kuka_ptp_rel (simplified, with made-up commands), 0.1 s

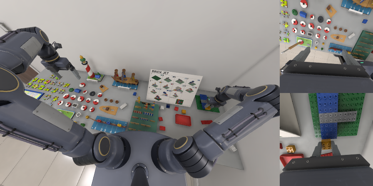R joints 44 46 1 74 -20 47 -27, 431 -563 78, 0 0 -100, -9 -100 0, 31. L joints 10 12 -16 77 -15 83 -24, 416 454 398, 0 0 -100, 0 -100 0, 110. Torso joints 563. Base. Camera 44 3 805, 56 3 -83, 6 -100 0

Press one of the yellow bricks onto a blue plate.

R: PTP_REL {A1 -0.33, A2 1.14, A3 -0.21, A4 -1.21, A5 -0.03, A6 0.42, A7 0.50}
R: GRIP(0.4)
